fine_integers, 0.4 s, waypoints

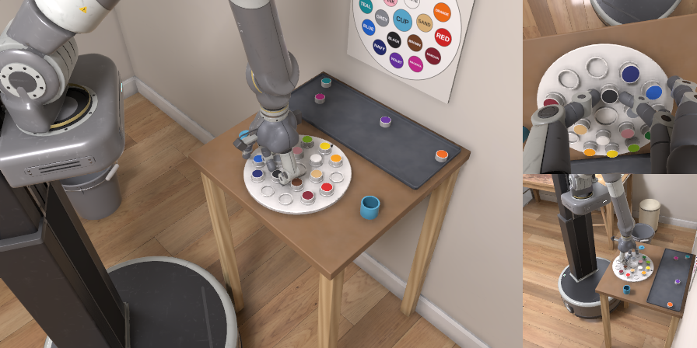R 464 21 839, -1 1 -100, -33 94 1, 28, tips 0 -27 175, 30 94 176, 0 24 178, -30 95 176. Base. Camera 312 -786 1687, 10 69 -72, 98 -21 -7
46417,2110,83911,5301,-30930,-221,2819,0,-2706,17540,3034,9433,17619,0,2444,17758,-3034,9486,17605,0,0,0

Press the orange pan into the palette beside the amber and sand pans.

48070,1985,86209,5331,-31031,-325,3507,0,-3019,17534,3034,11230,16634,0,2811,17761,-3034,11571,16419,9,-1,-3
